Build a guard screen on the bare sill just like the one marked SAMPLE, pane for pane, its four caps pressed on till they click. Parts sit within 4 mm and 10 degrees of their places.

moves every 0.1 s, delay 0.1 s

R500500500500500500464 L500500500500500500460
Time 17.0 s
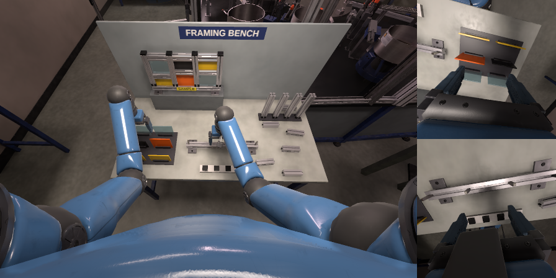C560 R516695359500600500600500501094e542643283 L418673363500600500400500499094e436639289

R507497505503499500500 L495501498500503500460
R518494514507499501500 L488504495500508500460
R530491522512498501500 L481506492500513500500
R539488528515497501500 L475508490500516500500
R543487531517497501500 L473509489500518500460
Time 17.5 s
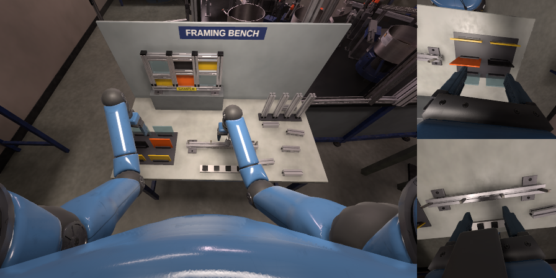C560 R528691368498599516600501505058e547644281 L410675360500600500401500517068e433640287

R544486532518497501500 L472509489500518500463
R544486531518497501500 L472509489500518501500
R543485532517497501500 L472509489500519501500
R543485532517497501500 L471510489500519500500
R543485532518497501500 L471510489500518500500
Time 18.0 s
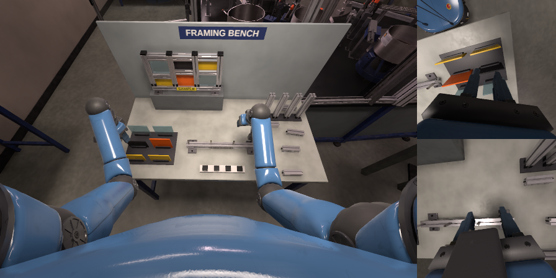C560 R552683386493588547599501511058e555645279 L394681354500600500414500551031e428641284

R542485531518498501500 L472509489500518500500
R540486529517498501500 L472509489500518500500
R533488523513498501500 L472509489500518501500
R522491516509498501500 L472509490500519501500
R511495509506499501500 L472509490500519500500
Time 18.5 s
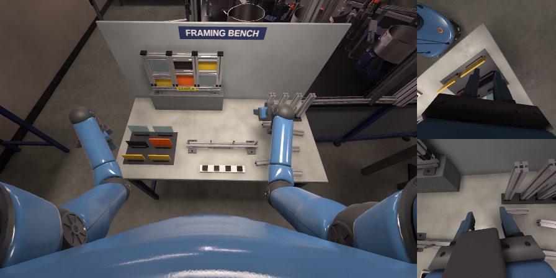C560 R571676400489572568599500516058e561644282 L378686348500600500437500578031e422640282

R504498503 L471509489500518500500
L471509488500518501500
L471509489501519501500
L473508490501518500500
L475508490500517500500
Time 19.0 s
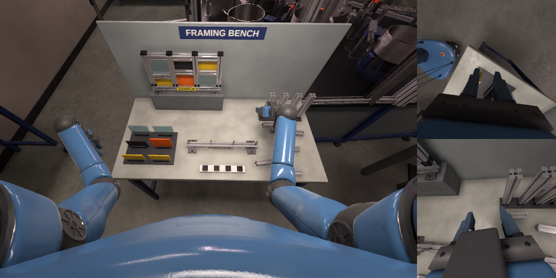C560 R573676401489571570599500516058e562644282 L363691342501600500468500595031e415637282

L479507491500514501500
L485504494500509501500
L492502497500505500500
hold
hold
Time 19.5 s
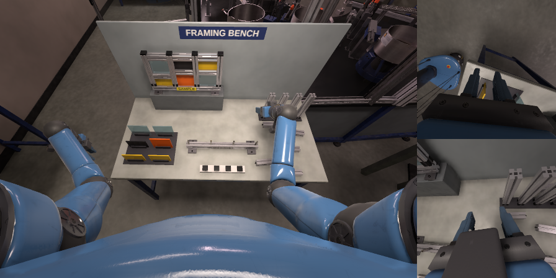C560 R572676401489571570599500516058e562644282 L355694339500600500484500599031e411636282

hold
hold
R513498502
R527496505
R536495507
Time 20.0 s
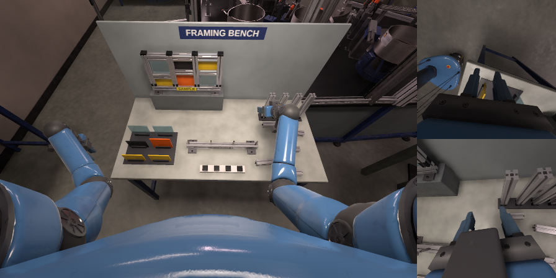C560 R578675402489571570599500516058e564643284 L356694339500600500484500599031e411636282

R540495508
R533496506
R521497503
R509497501
hold
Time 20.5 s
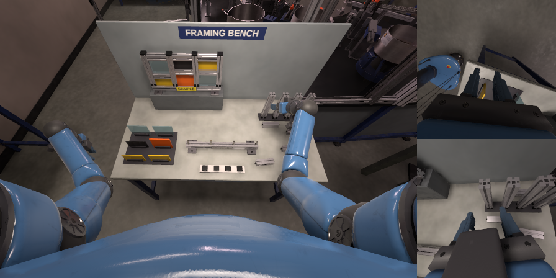C560 R592673404488571570599500516058e570639289 L355694339500600500484500599031e411636282

hold
R500500500 L500500499
hold
B504498497
B510495491
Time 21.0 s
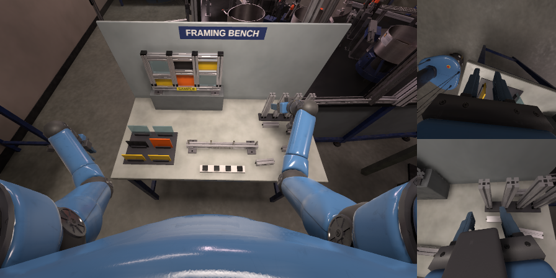C560 R593673405489571570599500516058e571639290 L356694339500600500484500599031e412636282

B516491484
B521488479
B525485476
B528483473
B529483472
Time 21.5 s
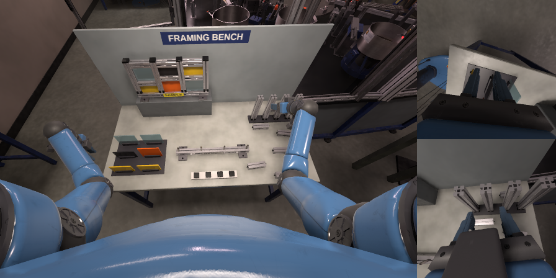C560 R593673404489571570599500516058e571639289 L356694339500600500484500599031e412636281

B528484472
B525485474
B522487478
B517490483
B511494489
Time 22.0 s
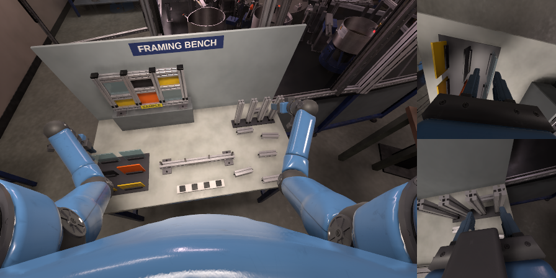C560 R592674404488571570599500516058e570639289 L355694339500600500484500599031e411636281

B505497495
hold
hold
hold
hold
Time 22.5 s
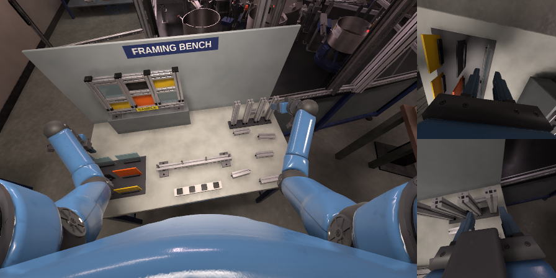C560 R593673405489571570599500516058e571639290 L356694339500600500484500599031e412636282

R501501501
hold
hold
hold
hold
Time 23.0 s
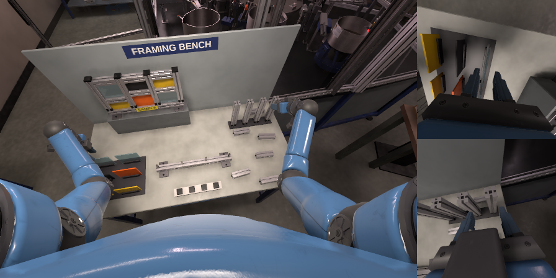C560 R592673404489571570599500516058e570639289 L355694339500600500484500599031e411636281

R507499506 L495498499
R515500514 L491498500
R512503515 L494503501
R505507512 L498508501
R500505506 L500506499
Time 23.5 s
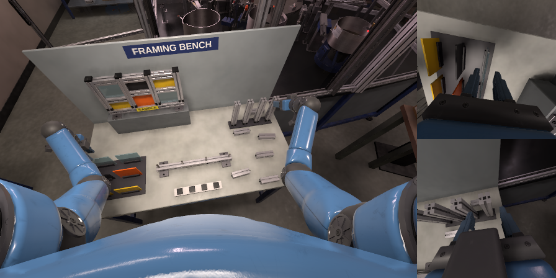C560 R597675410488571570599500516058e573635295 L353695339500600500484500599031e409635282

R499500501
hold
hold
hold
hold
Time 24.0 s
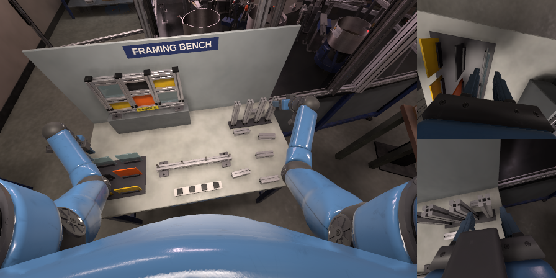C560 R597675411489571570599500516058e574635296 L353696339500600500484500599031e410635283

R501501501 L501500501
hold
L500499501
hold
hold
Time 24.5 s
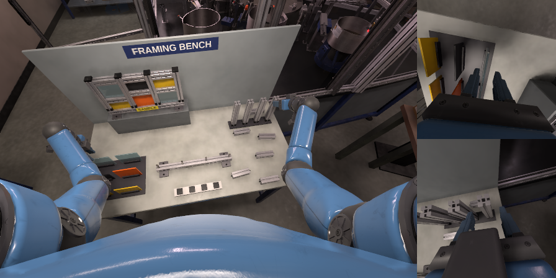C560 R597675411489571570599500516058e574635296 L353695339500600500484500599031e410635283

L500500499
R499504504500499500500 L500508499500499500500
R497512512 L500521499
R496519520500499500500 L500531499
R495524524500499500500 L499538499
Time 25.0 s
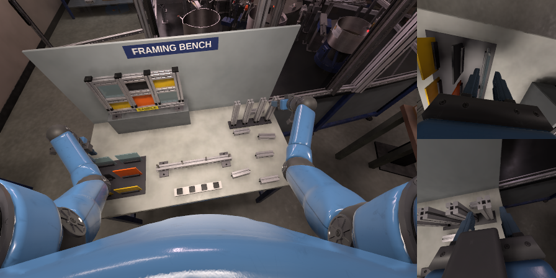C560 R596680416488571570599500517058e575631301 L353704339500600500483500599031e409634283

R495523523 L499537499
R496518519 L500529500
R498511512500500500466 L501519500500500501469
R499505504 L500509500
R500501500
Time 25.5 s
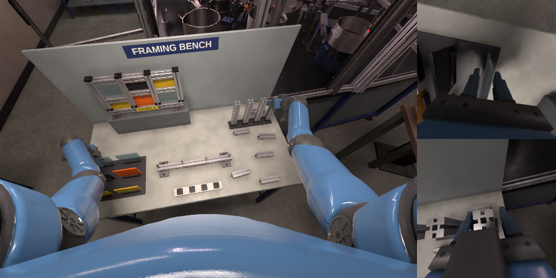C560 R594689424487571570598501518058e577619312 L353718339500600500483500599031e406631286

hold
R500499500 L500500499
hold
hold
hold
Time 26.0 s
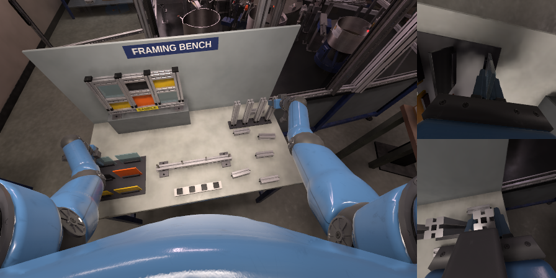C560 R594689425487571570598500518034e577618313 L353718339500600500483500599008e406631286

R500495500 L500494500
R500485500 L500483500
R500475498 L503478504
R499471491 L507481510
R496472482 L515485519
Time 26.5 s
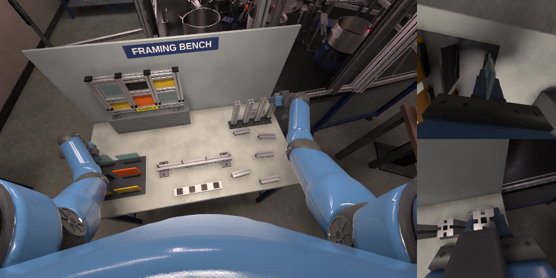C560 R594680423487571569598500518034e575625308 L354711341499600500483500599008e409633285

R491474471 L527487524
R487478463 L537488527
R482481459 L544489524
R475484459 L548490519
R469488461 L551492513
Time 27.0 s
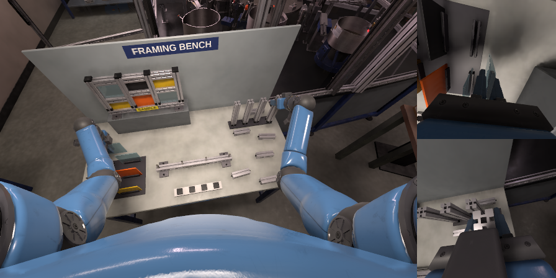C560 R585668403488571570598500517034e567641287 L375704354499600500483500599008e419636287

R464491464 L553493509
R460494468 L554495506
R457496471500500500500 L553496503
R456498473 L553497501500500499500
R456499473 L554498498
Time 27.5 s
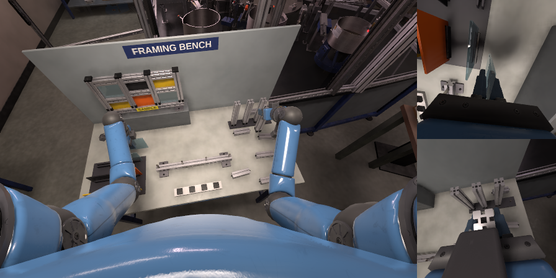C560 R564665385488571570599500517034e558648269 L405702357499600500483500598008e433642282

R456499472 L555498496
R457500470 L554498495
R458500468 L554498494
R461500467 L553499494
R463501465 L553499494
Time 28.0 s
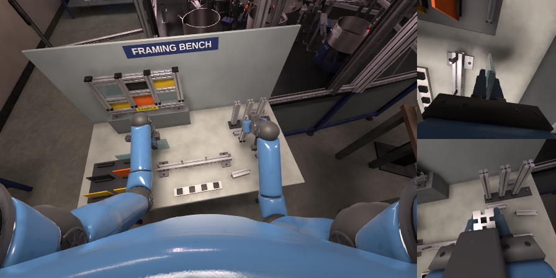C560 R540665368488571570599500517034e554651253 L436701355499600500483500598008e444646275

R468502466 L554499494
R475502472 L554499494
R484504480 L554499495
R492510490 L554499496
R498513497 L553499498
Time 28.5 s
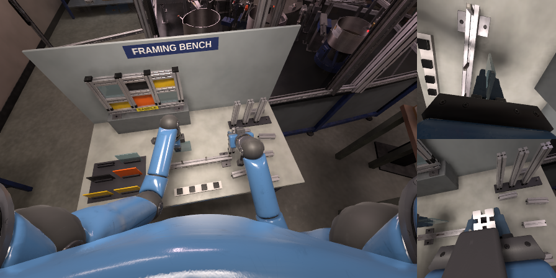C560 R528668355488571570599500517034e556651241 L466701352499600500483500598008e452647273

R500508500 L552498500
L545498501
L532498501
R500499499 L519498500
hold
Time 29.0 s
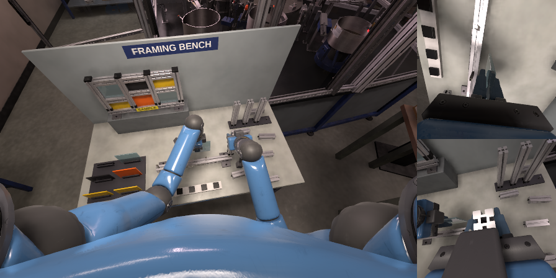C560 R528670355488571570598500517034e556651240 L487700352500600500483500598008e458645277

L501499500
hold
hold
hold
hold
L500499499
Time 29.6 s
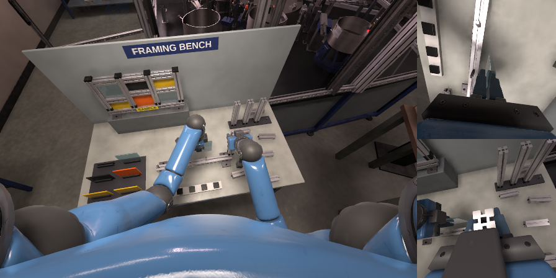C560 R528670355488571570598500517034e556651240 L487700352500600500483500598008e458645277

hold
R499498499
hold
hold
R500503499500501500500
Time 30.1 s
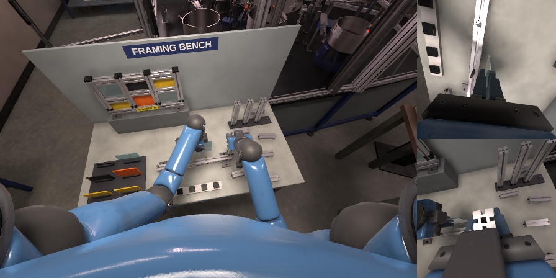C560 R528670355488571570598500517034e556651240 L487700352500600500483500598008e459645277

R500506499
R500507499501501499500
R500507499
R500508499500500500500
R500508500
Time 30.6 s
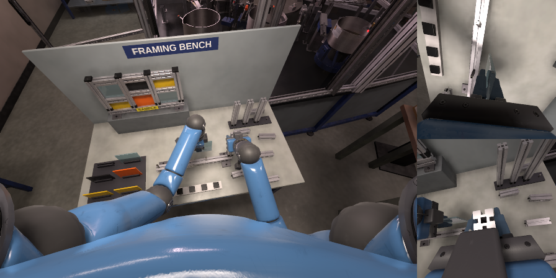C560 R528674355489570570599500516034e557651239 L487700352500600500483500598008e459645277

R500505500
hold
hold
hold
R500507500
R500516500
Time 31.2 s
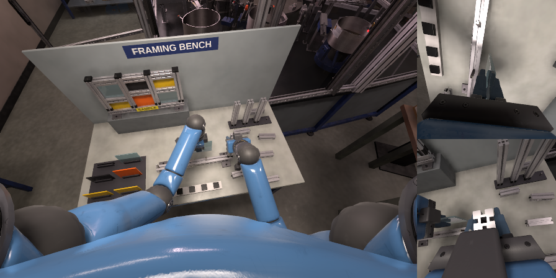C560 R528676355489571570599500516034e557651238 L487700352500600500483500598008e459645277

R500515500
R500510500501500500516
hold
R500501500
hold
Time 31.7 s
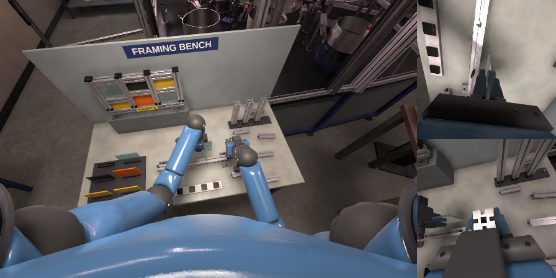C560 R528682355489570570599500516041e557651238 L487700352500600500483500598008e458645278

hold
hold
R501498497
R502489489
R503480480500500500508 L501498499
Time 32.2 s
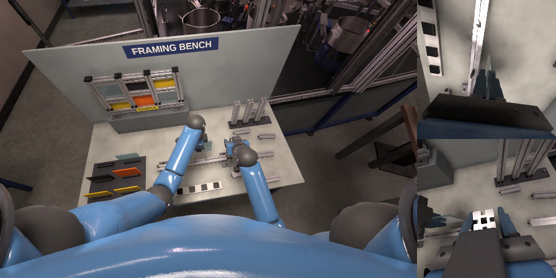C560 R528681354489570570599500516050e558650236 L487700352500600500483500598008e459645277

R504473474 L509494496
R505470473 L518490493
R507472482 L526490489
R511475496 L531492487
R517480514 L529496489
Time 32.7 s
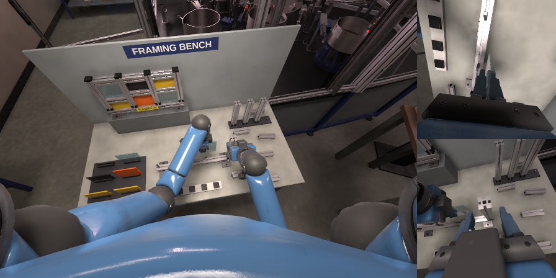C560 R531666343489570570599500516058e559649229 L496696348500600500483500598008e462644277

R521484529499500500500 L523501493
R525491539 L516506498
R528498544 L511509501
R530504544 L506506501
R531508541 L502501500
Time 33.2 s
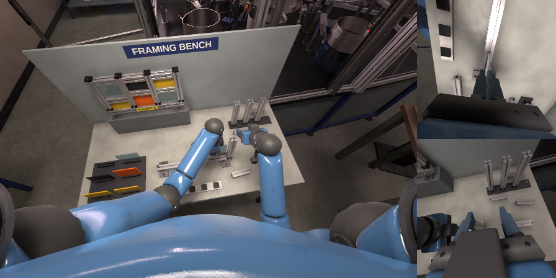C560 R545661361488571570599500516058e554651249 L506698346500600500483500598008e465643277

R532511539
R532513539
R532514539
R532514540 L500500500
R532513540
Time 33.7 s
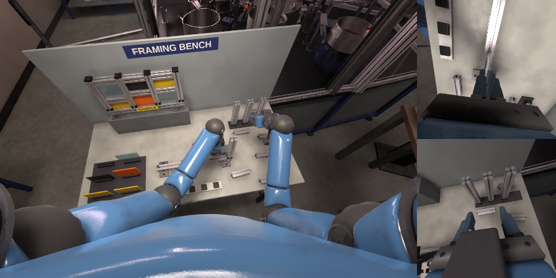C560 R562668384488571570599500517058e558648269 L507698346500600500483500598008e465643278

R531512540
R527509538
R522507534
R513507524
R505507514
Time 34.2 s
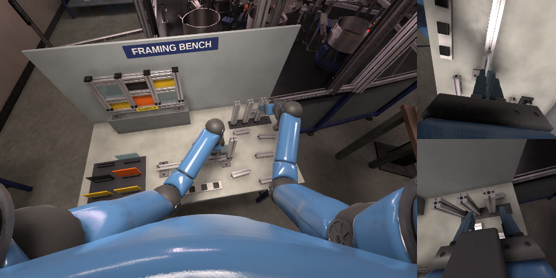C560 R577673404488571570599500516058e564641287 L507698346500600500483500598008e465643277

R500504506
hold
hold
hold
R500500500 L503500500
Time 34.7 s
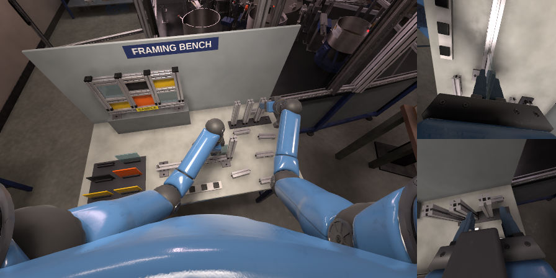C560 R578675407489571570599500516058e565640289 L507698346500600500483500598008e465643277

L505500501500501500500
L507500501
L507503501
L504509501
L501516500
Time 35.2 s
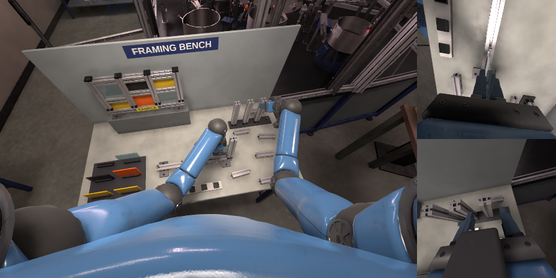C560 R578675407489571570599500516058e565640289 L510700346500600500484500599008e467642279

L500519500
L499519500
L499514500
L500510499
L500508499
